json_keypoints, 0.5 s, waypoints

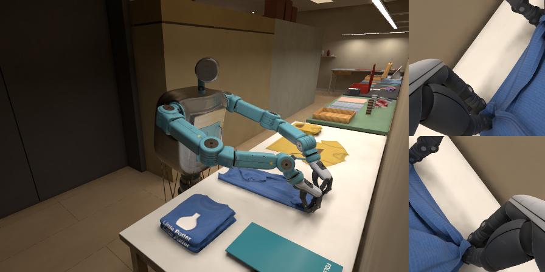R 723 -97 823, 3 1 -100, 95 31 3, 0, tips 14 40 125, 22 51 126, 6 45 124. L 724 66 818, 5 -2 -100, -94 35 -5, 0, tips 15 -36 125, 22 -48 125, 7 -51 126. Base. Camera 899 -950 1413, -60 73 -34, 77 63 -1
{"right": {"points": [719.4, -98.2, 942.7, 713.4, -100.2, 822.5, 732.5, -94.1, 823.1], "thumb": [14.0, 40.1, 124.8], "index": [22.3, 50.6, 125.8], "middle": [5.9, 45.1, 123.6]}, "left": {"points": [718.0, 68.0, 937.7, 714.5, 69.3, 817.4, 733.2, 62.4, 818.4], "thumb": [14.6, -36.4, 124.6], "index": [22.0, -48.4, 125.1], "middle": [7.0, -50.8, 126.1]}, "base": [0.0, 0.0, 0.000]}

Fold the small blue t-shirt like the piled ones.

{"right": {"points": [712.2, -99.4, 974.8, 708.5, -100.3, 854.4, 727.6, -94.2, 855.4], "thumb": [19.5, 74.2, 107.6], "index": [18.2, 26.6, 113.0], "middle": [4.9, 37.4, 119.0]}, "left": {"points": [712.7, 69.8, 968.2, 709.9, 71.2, 847.9, 728.6, 64.3, 849.0], "thumb": [18.7, -70.2, 108.7], "index": [17.8, -26.9, 114.7], "middle": [5.2, -39.0, 119.4]}}
